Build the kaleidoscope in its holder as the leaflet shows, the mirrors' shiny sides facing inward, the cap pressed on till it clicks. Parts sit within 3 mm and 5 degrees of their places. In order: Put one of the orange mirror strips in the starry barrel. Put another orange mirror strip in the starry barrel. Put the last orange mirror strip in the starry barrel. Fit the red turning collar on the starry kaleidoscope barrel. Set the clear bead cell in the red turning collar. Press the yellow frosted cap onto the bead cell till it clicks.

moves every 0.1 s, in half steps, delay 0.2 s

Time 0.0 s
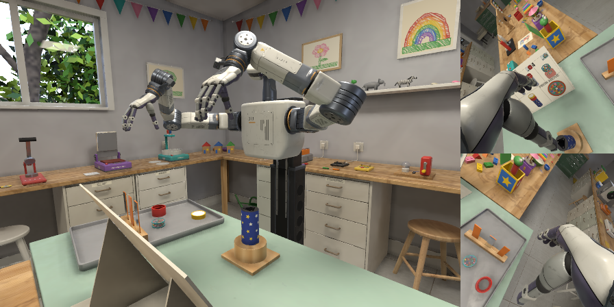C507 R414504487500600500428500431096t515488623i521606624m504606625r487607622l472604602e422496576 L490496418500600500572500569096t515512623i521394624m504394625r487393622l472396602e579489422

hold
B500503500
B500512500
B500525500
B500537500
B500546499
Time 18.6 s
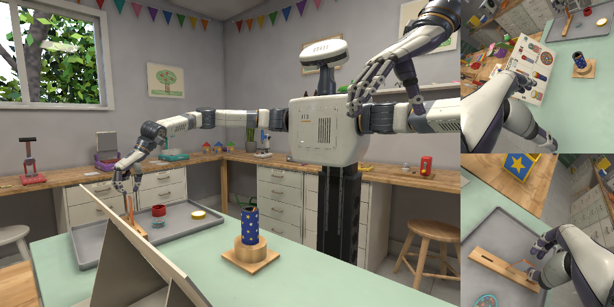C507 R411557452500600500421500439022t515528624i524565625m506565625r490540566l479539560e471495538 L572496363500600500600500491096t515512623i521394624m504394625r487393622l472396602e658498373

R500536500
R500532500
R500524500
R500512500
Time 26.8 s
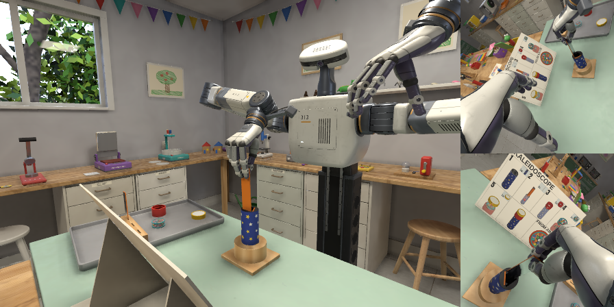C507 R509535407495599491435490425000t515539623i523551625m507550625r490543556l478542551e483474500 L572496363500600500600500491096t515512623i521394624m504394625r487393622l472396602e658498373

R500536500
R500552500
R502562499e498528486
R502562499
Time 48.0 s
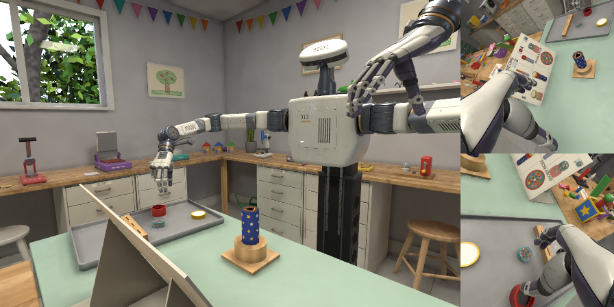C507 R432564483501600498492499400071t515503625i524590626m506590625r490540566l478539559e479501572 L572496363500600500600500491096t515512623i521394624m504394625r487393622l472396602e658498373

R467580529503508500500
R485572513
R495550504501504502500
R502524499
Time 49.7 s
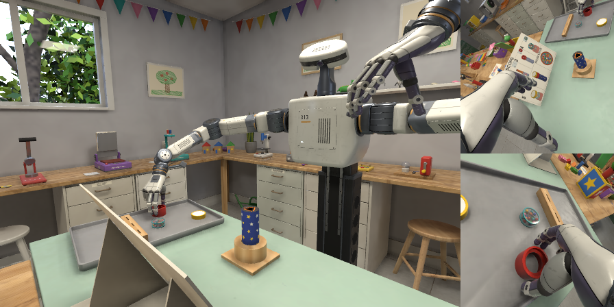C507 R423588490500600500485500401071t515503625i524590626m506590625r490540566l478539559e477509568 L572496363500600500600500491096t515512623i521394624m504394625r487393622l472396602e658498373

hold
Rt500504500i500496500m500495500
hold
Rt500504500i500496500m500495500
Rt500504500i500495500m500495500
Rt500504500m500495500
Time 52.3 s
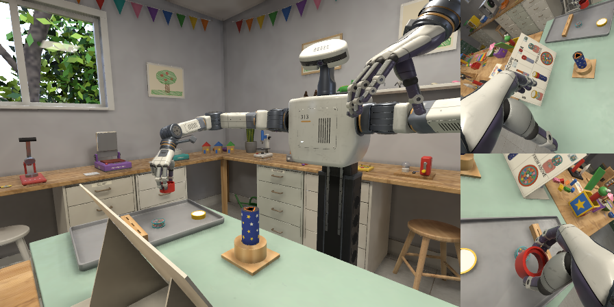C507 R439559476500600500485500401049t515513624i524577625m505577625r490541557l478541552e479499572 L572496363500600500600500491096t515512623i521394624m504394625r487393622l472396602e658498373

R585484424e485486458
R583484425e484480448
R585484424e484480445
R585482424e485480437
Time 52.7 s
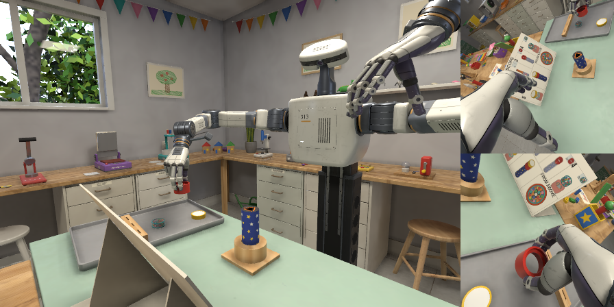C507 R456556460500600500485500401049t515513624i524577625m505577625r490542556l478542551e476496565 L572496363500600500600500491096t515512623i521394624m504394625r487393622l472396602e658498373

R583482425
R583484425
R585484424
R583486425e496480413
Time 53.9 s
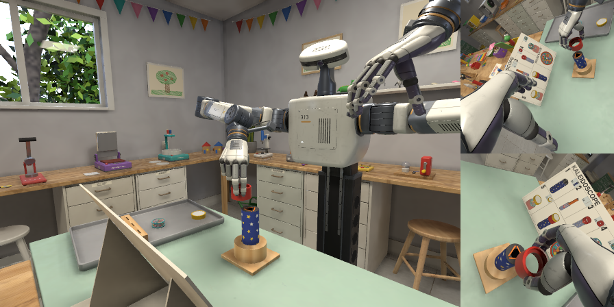C507 R508547413500600500485500401049t514513624i524577625m506577625r490543556l478542551e475485513 L572496363500600500600500491096t515512623i521394624m504394625r487393622l472396602e658498373

R511520491
R503512497
hold
hold
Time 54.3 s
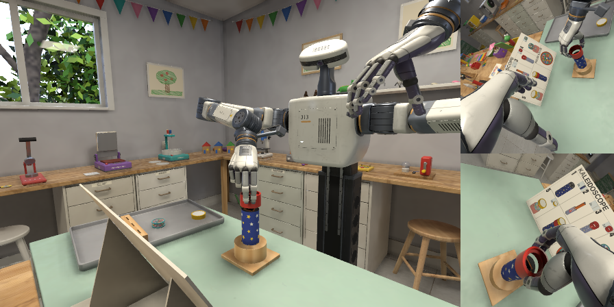C507 R513551409500600500485500401049t514513624i524577625m506577625r490543556l478542551e477487505 L572496363500600500600500491096t515512623i521394624m504394625r487393622l472396602e658498373

hold
R498502501
R497506500
R497510500
R498510501
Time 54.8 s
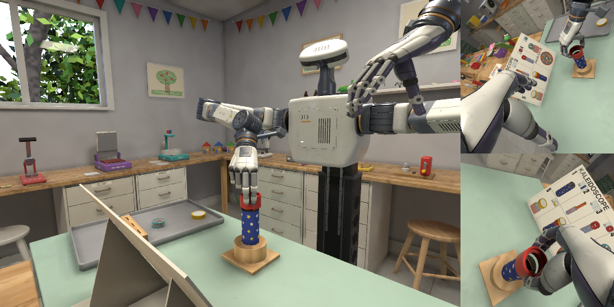C507 R512552409500600500485500401049t514513624i524577625m506577625r490543556l478542551e477488506 L572496363500600500600500491096t515512623i521394624m504394625r487393622l472396602e658498373

R498510501
R500512500t505543487
R500512500
R500512500
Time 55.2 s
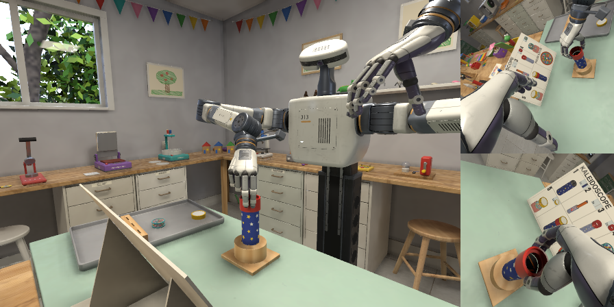C507 R512554409500600500485500401049t514513624i524577625m506577625r490543556l478542551e477489505 L572496363500600500600500491096t515512623i521394624m504394625r487393622l472396602e658498373

R500510500
R500512500501498502500
R500512500
R500512500500500500500
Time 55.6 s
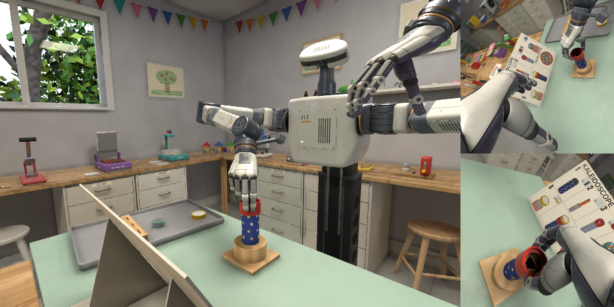C507 R512556409500600500485500401049t515513625i524577625m506577625r490543556l478542551e477490505 L572496363500600500600500491096t515512623i521394624m504394625r487393622l472396602e658498373

R500510500
R500510500
R500508500
hold
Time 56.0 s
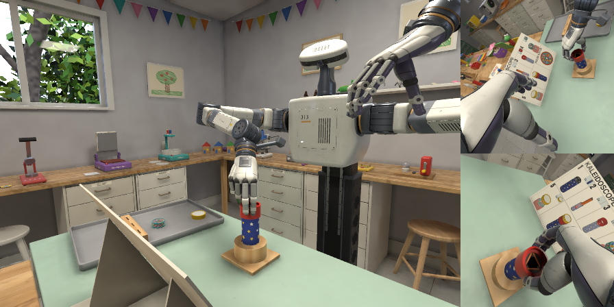C507 R512559409500600500486500401049t515513625i524577625m506577625r490543556l478542551e477492505 L572496363500600500600500491096t515512623i521394624m504394625r487393622l472396602e658498373

hold
Rt502523496i498489498m500488497
R500500500t500499500i500499500m500499500
Rt500498500i500502500m500502500
R500496500t500497500i500504500m500504500
R500480500t500492499i500511500m500510500r500499502l500499501e501482502
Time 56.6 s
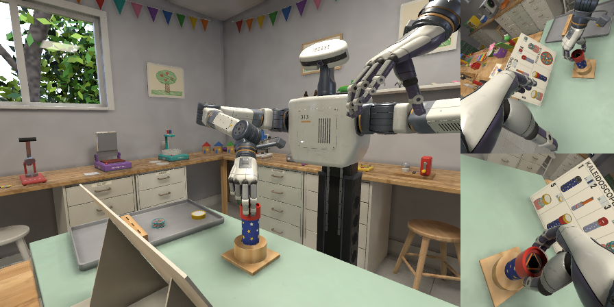C507 R512559409500600500486500401053t515510625i524578625m506578625r490543556l478542551e477492505 L572496363500600500600500491096t515512623i521394624m504394625r487393622l472396602e658498373

R497462503t500491500i500512500m500512500r500500504l501497503e501472507
R485444510t500496500i500506500m500506500r500499504l501498505e497466521
R466434522t500501500
R438458541r500497504l500500502
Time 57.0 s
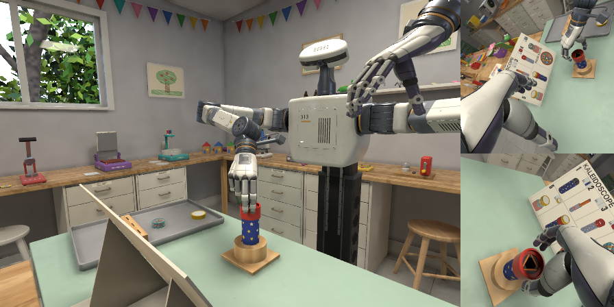C507 R512554409500600500486500401072t515502624i524589625m506589625r490542559l478539553e477487507 L572496363500600500600500491096t515512623i521394624m504394625r487393622l472396602e658498373

R417496557r500498504l500500502
R405516561r500499504e480514584
R402520561l501500502e484516585
R405520561500498500500t500501500e489520581
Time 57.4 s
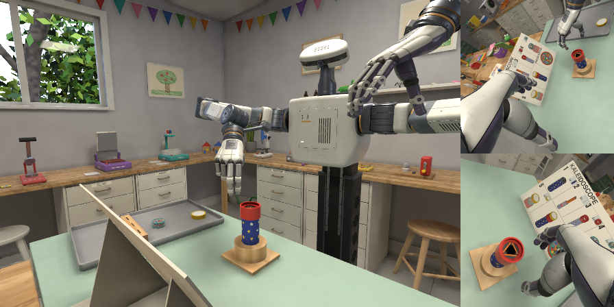C507 R498547418499600500486500401070t515504624i524589625m506589625r490540564l478539557e473487522 L572496363500600500600500491096t515512623i521394624m504394625r487393622l472396602e658498373

R406522563r500500501l500500502e493520577
R405520561e498516571
R405520561l500500501
R405520561
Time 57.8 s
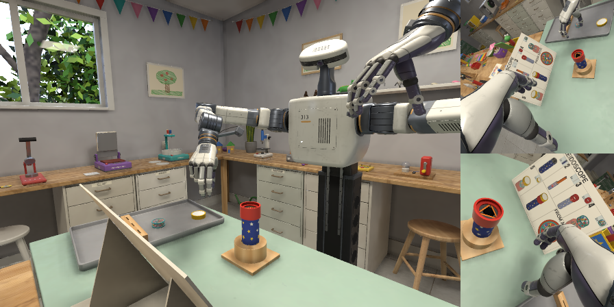C507 R480551430500600500487500401069t515505624i524589625m506589625r490540566l479539558e471490535 L572496363500600500600500491096t515512623i521394624m504394625r487393622l472396602e658498373

R405522561500498500500
R405520561
R405520561e505518536
R406522560e504514526
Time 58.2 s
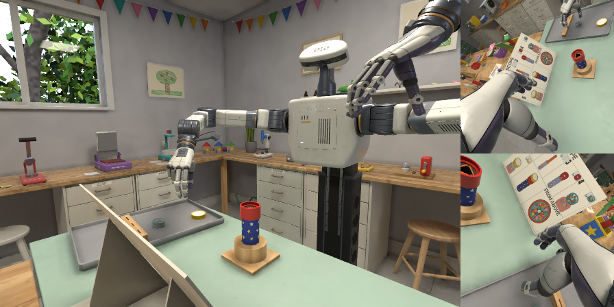C507 R457556445500600500487500401069t515505624i524589625m506589625r490540566l478539559e472496551 L572496363500600500600500491096t515512623i521394624m504394625r487393622l472396602e658498373

R408528559e503518519
R417548554e504524510
R432568543
R460588527500498500500
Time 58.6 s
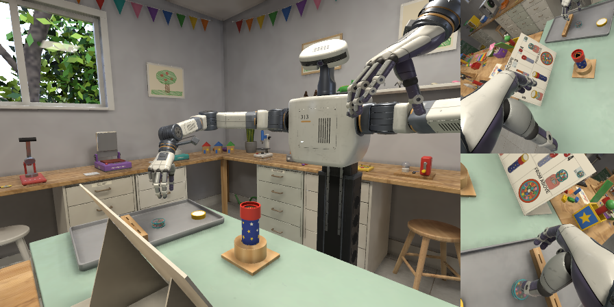C507 R438561458500600500488500401069t515505624i524589625m506589625r490540566l478539559e473500555 L572496363500600500600500491096t515512623i521394624m504394625r487393622l472396602e658498373

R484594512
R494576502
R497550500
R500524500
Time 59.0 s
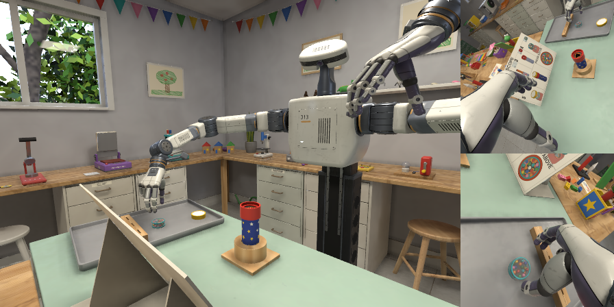C507 R431577463501600500489500401069t515505624i524589625m506589625r490540566l478539559e473507553 L572496363500600500600500491096t515512623i521394624m504394625r487393622l472396602e658498373

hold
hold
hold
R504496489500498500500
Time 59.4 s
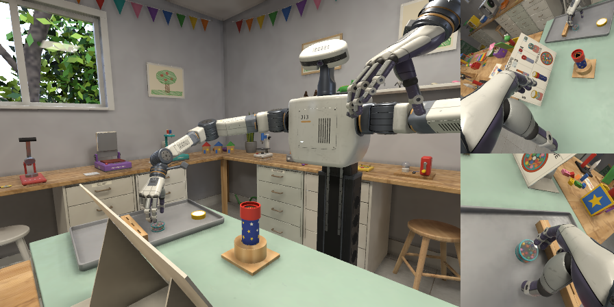C507 R430584463500600500488500401069t515505624i524589625m506589625r490540566l478539559e473510552 L572496363500600500600500491096t515512623i521394624m504394625r487393622l472396602e658498373

R506492479500496500500
R510492465500494500500
R510498460500492500500
R510504462500492500500e494500463
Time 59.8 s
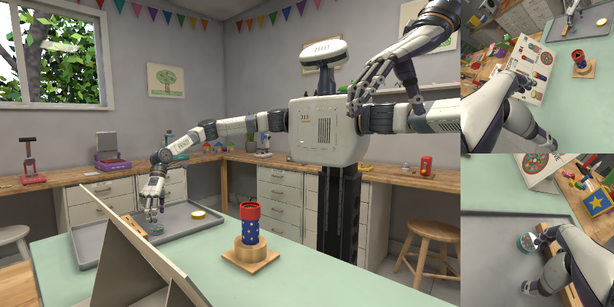C507 R431583461500600500490500401069t515505624i524589625m506589625r490540566l478539559e472510550 L572496363500600500600500491096t515512623i521394624m504394625r487393622l472396602e658498373

R506508473
R503504485501498502500
hold
hold
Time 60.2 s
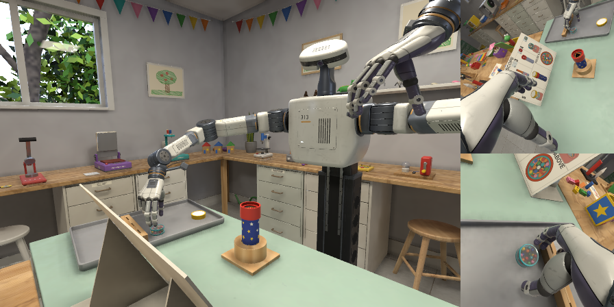C507 R432584453500600500495500400069t515505624i524589625m506589625r490540566l478539559e472510544 L572496363500600500600500491096t515512623i521394624m504394625r487393622l472396602e658498373

hold
R500498497500496500500
R502494493500490500500
R504496486499480498500
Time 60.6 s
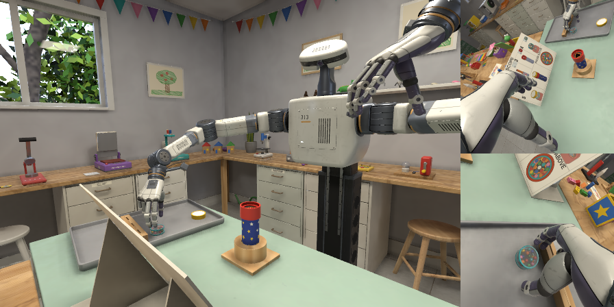C507 R433584453500600500496500400069t515505624i524589625m506589625r490540566l478539559e472511543 L572496363500600500600500491096t515512623i521394624m504394625r487393622l472396602e658498373

R504498480499474498500
R503504482500478500500
R501508489500484500500
hold
